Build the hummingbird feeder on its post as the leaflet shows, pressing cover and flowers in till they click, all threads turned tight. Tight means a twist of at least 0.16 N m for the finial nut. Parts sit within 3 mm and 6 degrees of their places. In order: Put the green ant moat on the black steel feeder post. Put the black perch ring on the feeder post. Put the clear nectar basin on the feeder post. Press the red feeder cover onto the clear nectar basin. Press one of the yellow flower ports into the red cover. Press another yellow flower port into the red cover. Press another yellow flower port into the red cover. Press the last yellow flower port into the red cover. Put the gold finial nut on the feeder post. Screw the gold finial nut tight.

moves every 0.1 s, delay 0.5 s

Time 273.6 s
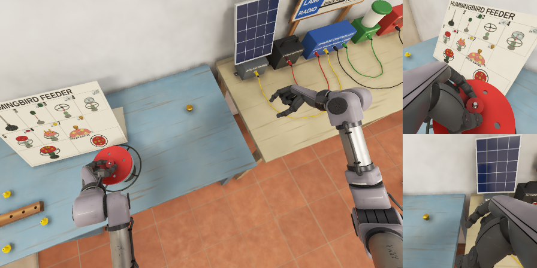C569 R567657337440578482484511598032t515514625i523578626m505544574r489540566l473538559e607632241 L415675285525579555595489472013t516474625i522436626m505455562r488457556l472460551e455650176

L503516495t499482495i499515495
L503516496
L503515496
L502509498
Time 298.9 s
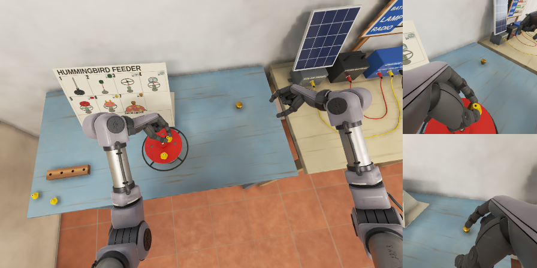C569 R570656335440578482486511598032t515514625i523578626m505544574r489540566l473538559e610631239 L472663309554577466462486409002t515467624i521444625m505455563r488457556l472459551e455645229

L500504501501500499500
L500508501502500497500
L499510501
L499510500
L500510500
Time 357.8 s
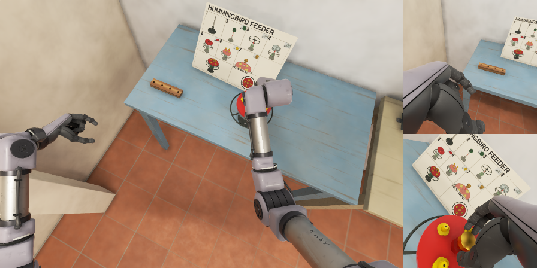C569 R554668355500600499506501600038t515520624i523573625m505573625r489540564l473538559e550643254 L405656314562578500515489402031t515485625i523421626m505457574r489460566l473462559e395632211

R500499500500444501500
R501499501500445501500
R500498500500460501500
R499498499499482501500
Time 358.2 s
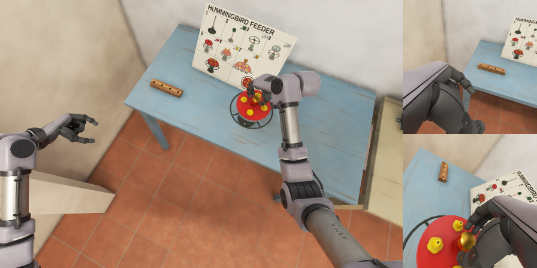C569 R554668354501600500423501564038t515520624i523573625m505573625r489540566l473538559e571637263 L405656314562578500515489402031t515485625i523421626m505457574r489460566l473462559e395632211

hold
R500500500500499500500
hold
hold
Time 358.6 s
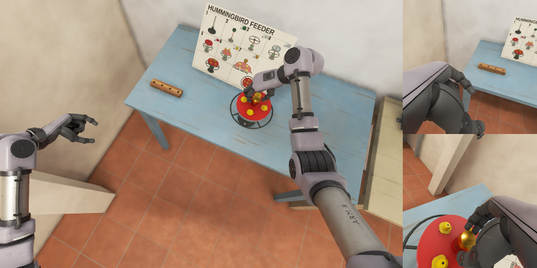C569 R555668355500600501400500501038t515520624i523573625m505573625r489540566l473538559e571626276 L405656314562578501515489402031t515485625i523421626m505457574r489460566l473462559e395632211

Rt500504500i500496500m500497500
Rt500505500i500495500m500496500
Rm500496500
Rt500504500i500495500m500496500
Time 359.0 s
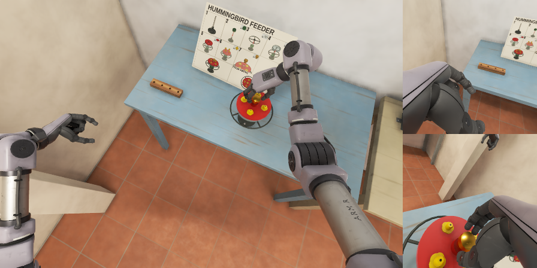C569 R555668354500600500400500492038t515520624i523573625m505573625r489540566l473538559e570622280 L405656314562578500515489402031t515485625i523421626m505457574r489460566l473462559e395632211

Rt500499500i500495500m500496500
Ri500495500m500496500
Ri500501500m500496500
Ri500501500m500498500
Rt501506499i500496499
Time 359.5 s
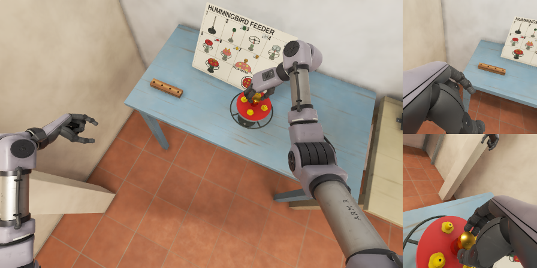C569 R555668354500600500400500492030t515524624i522569625m505569625r489540566l473538559e569622281 L405656314562578500515489402031t515485625i523421626m505457574r489460566l473462559e395632211

Rt501512498i499492498m500496498r500500497l500500498
Rt501511498i499493498
R500500500500501500500t501511498m500495498r500500497l500500497
R500500500500517500500r500500497
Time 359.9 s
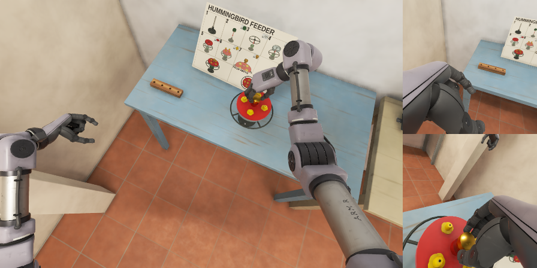C569 R554668354500600500400500492029t515522624i522567626m505566625r489540566l473538559e569622281 L405656314562578500515489402031t515485625i523421626m505457574r489460566l473462559e395632211

R500500501500539500500l500500498
R500501500500551500500t501511497i499493498r500500497l500500498
R500501500500554500500t501513497i499492498m500494498r500501497l500500498
R500500500500554500500t501515497i499491498l500501498
R500500500501556500500t502516496m500493497r500501498l500501498
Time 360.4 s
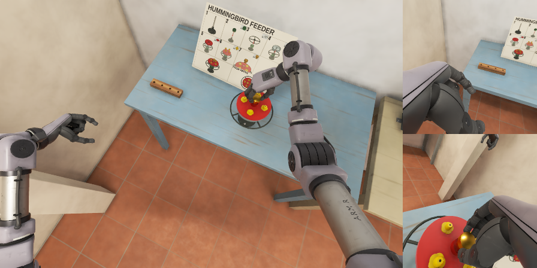C569 R554668354500600500400500503026t515525624i522566625m505565625r489540562l473538556e571625278 L405656314562578500515489402031t515485625i523421626m505457574r489460566l473462559e395632211

R500501501501556500500r500501498l500501498
R500501501500556500500l500501498
R500500501500555499500i499491497r500501499
R500501500500555499500
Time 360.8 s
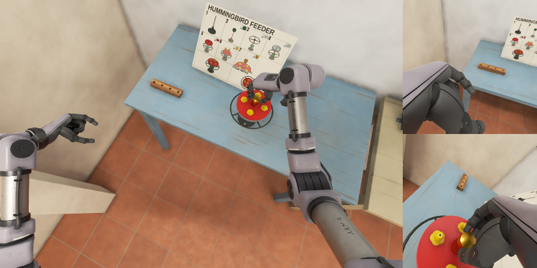C569 R554668354500600499431501573025t514525624i522566625m505565625r488541558l473538554e570638261 L405656314562578500515489402031t515485625i523421626m505457574r489460566l473462559e395632211

R500501500500555499500
R500501500499554499500
R500500501499556499500
R500500501499556498500
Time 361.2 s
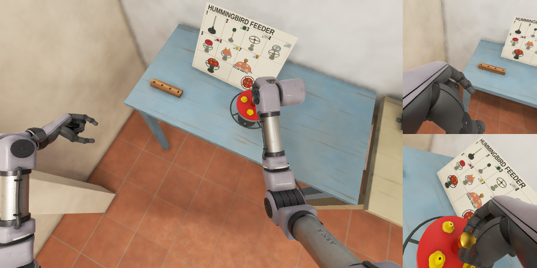C569 R555668355499600500498500600025t515525624i522566625m505565625r488542557l472539552e557643254 L405656314562578500515489402031t515485625i523421626m505457574r489460566l473462559e395632211

R500501500499556499500
R500501500499555499500
R500500500499553500500
R499500501499549500500
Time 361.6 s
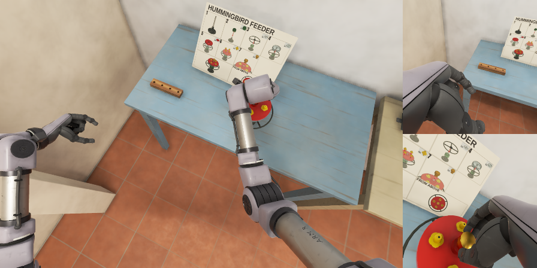C569 R555668355498600500579501561025t514525624i522565625m505565624r488542556l472539551e539637260 L405656314562578500515489402031t515485625i523421626m505457574r489460566l473462559e395632211

R500500500499540500500
R500500500499521500500
R500500500499507500500
hold
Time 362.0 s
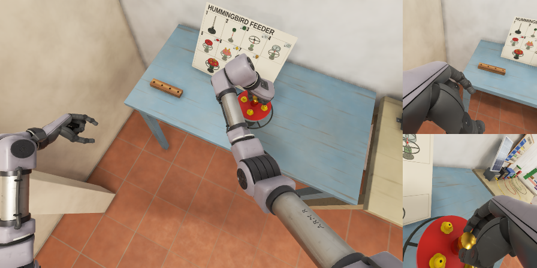C569 R555668355500600501600500493025t513525624i522565625m505565624r488542556l472539551e537627272 L405656314562578500515489402031t515485625i523421626m505457574r489460566l473462559e395632211

R499500500t505516496i499492498m500493498r500501499l500501499
Rt503510498i500495499m500496499
R500500500499499500500t500502500i500499500m500499500r500499500l500499500
R500500501500491500500t499499500i500500499m500501500r500499501l500499501
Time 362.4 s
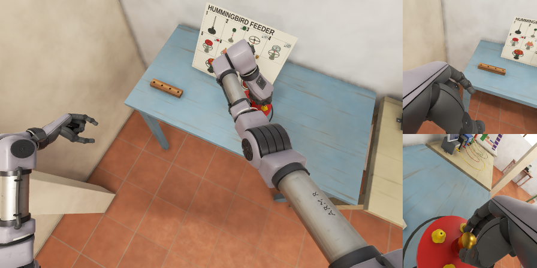C569 R555668355500600501586500449025t513525624i522565625m505566624r488542556l472539551e537609287 L405656314562578500515489402031t515485625i523421626m505457574r489460566l473462559e395632211

R499500501500473501500i500501500
R499501500500458500500t500499500m500500499
R499501499500450500500t500499500i500501500m500500499
R499500499500446500500t500496500i500504500m500504500
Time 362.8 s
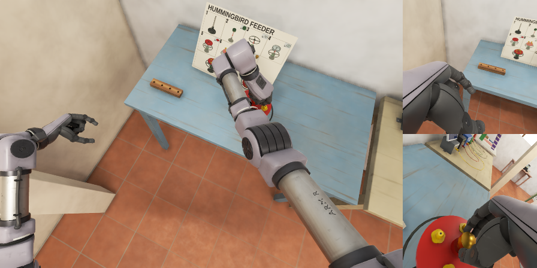C569 R555668355500600500586500449025t514525624i522565625m505566625r488543556l472540551e537609287 L405656314562578500515489402031t515485625i523421626m505457574r489460566l473462559e395632211

R499500499501446499500m500504500
R500500499501444499500m500504500
R500500499500445499500t501499500i500503500m500502500r500499504l500499504
R500500500501445500500r500499505
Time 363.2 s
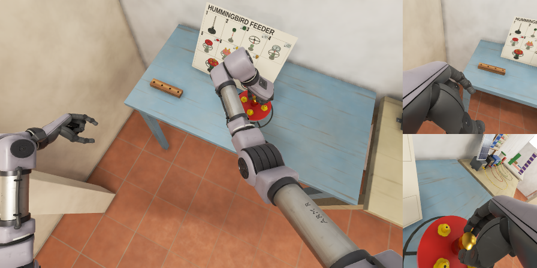C569 R555668355499600500600501503029t513523624i522567625m505568624r488542557l472539552e537626273 L405656314562578500515489402031t515485625i523421626m505457574r489460566l473462559e395632211

R500500500501445501500m500501501r500499505l500499505
R500500499500446500500t501500500r500499505l500499504
R500499500500446500500r500499504
R500500500500444501500r500500503l500500502
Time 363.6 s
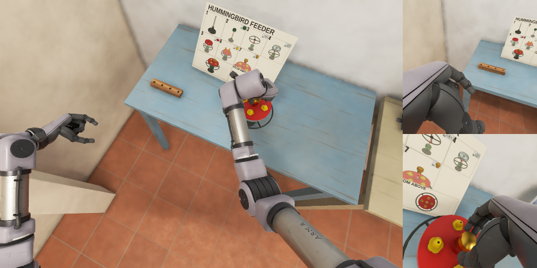C569 R555668355500600499573501568036t513520624i523571625m505572624r488542557l472539552e539637260 L405656314562578500514489402031t515485625i523421626m505457574r489460566l473462559e395632211

R500499500500445502500r500500502
R500499500500445502500l500500501
R501499500500445501500
R501500500499445501500
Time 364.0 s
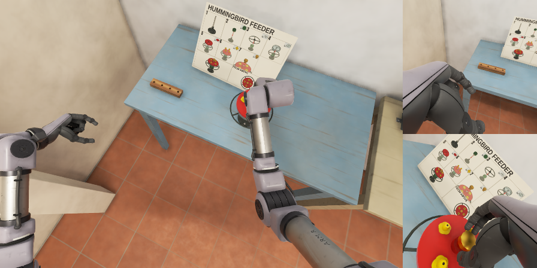C569 R554668354501600499500501600038t514520624i523573625m505573625r489540563l473538558e551643253 L405656314562578500515489402031t515485625i523421626m505457574r489460566l473462559e395632211

R501499500499445501500
R501498500499448501500
R500498500499468501500
hold
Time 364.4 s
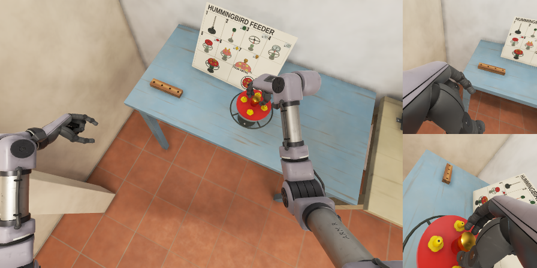C569 R554668354501600500426501568038t515520624i523573625m505573625r489540566l473538559e569639260 L405656314562578500515489402031t515485625i523421626m505457574r489460566l473462559e395632211

R500500498499498500500
hold
hold
hold
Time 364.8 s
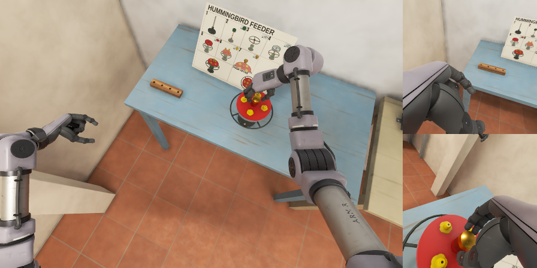C569 R555668354500600501400500498038t515520624i523573625m505573625r489540566l473538559e571625277 L405656314562578501515489402031t515485625i523421626m505457574r489460566l473462559e395632211

hold
Rt500503500i500497500m500496500
Rt500505500i500496500m500495500
Ri500496500m500495500
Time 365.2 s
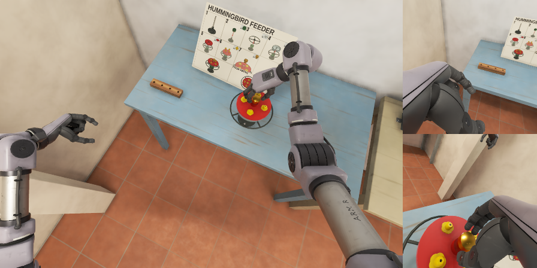C569 R555668354500600500400500493038t515520624i523573625m505573625r489540566l473538559e570622280 L405656314562578500515489402031t515485625i523421626m505457574r489460566l473462559e395632211

Rt500504500i500496500m500495500
Rt500499500i500496500m500495500
Ri500496500m500495500
Ri500498500m500500499
Rt501508499m500497499r500500499
Rt501514497i500496498m500494497r500500497l500500498
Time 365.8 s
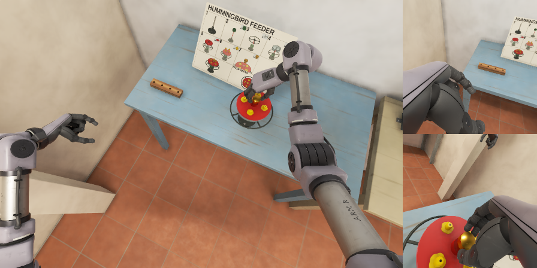C569 R555668354500600500400500494030t515524624i522569625m505568625r489540566l473538559e570622280 L405656314562578500515489402031t515485625i523421626m505457574r489460566l473462559e395632211

Rt501518496i499493498m500491497
R500501500500513500500i499492498r500500497l500500497
R500501501500535500500m500491497r500500497
R500501500500550500500l500500498
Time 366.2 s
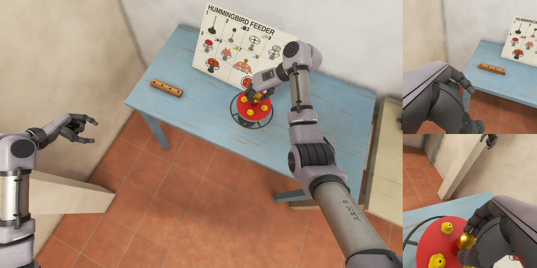C569 R554668354500600500400500494028t515522624i522566625m505566625r489540566l473538559e570622280 L405656314562578500515489402031t515485625i523421626m505457574r489460566l473462559e395632211

R500501500500553500500r500500497l500500498
R499501500501554500500i499492498r500501497l500500498
R500501501501556500500
R500501501501556501500t502516496r500501497l500501498
